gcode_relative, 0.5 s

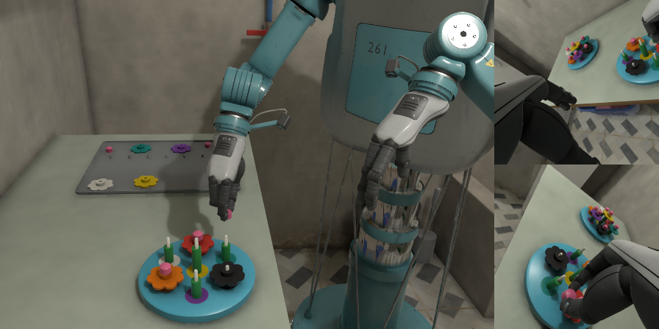R 489 -105 879, -1 0 -100, 92 40 -1, 5, tips 15 33 124, 16 60 125, 7 45 63. L 388 132 990, 0 0 -100, -100 0 0, 96, tips 15 12 123, 21 -106 124, 4 -106 125. Base. Camera 931 357 1290, -65 -61 -44, -69 72 2

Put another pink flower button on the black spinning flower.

T1 G91 G1 X56.5 Y61.7 Z-20.0 A-0.1 B-0.2 C3.9 S0.0
